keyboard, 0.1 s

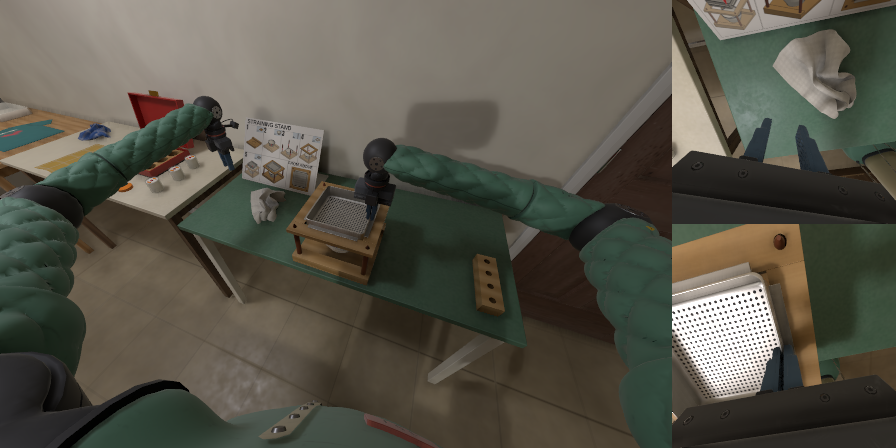R 113 495 526, 0 100 0, 93 0 -36, 3. L -436 481 808, 0 100 0, 72 0 -69, 35. Base. Camera 683, 0 71 70, 100 0 0

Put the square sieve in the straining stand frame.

R> z29
